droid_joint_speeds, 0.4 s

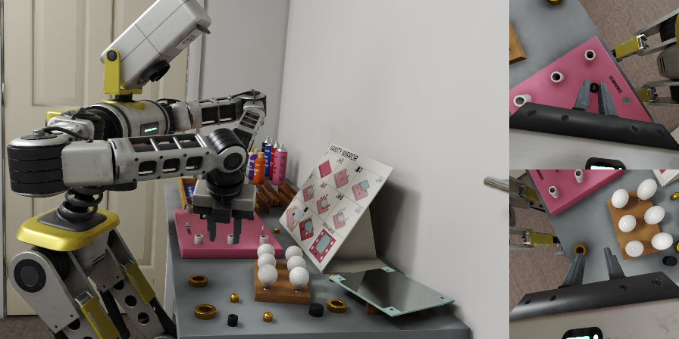R joints 85 74 -81 114 -65 79 -58, 371 -236 120, -6 47 -88, 99 11 0, 36. L joints 105 37 -111 129 -72 49 -32, 276 20 79, -19 -44 -88, -92 40 0, 16. Torso joints 310. Base. Camera 573 -1149 430, -16 97 -18, 98 18 8

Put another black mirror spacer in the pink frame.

[0.00, 0.00, 0.00, 0.00, 0.00, 0.00, 0.00, 0.67, -0.04, -0.01, -0.03, -0.01, -0.06, -0.03, 0.01, 0.91, 0.000, 0.000, 0.000, 0.000]
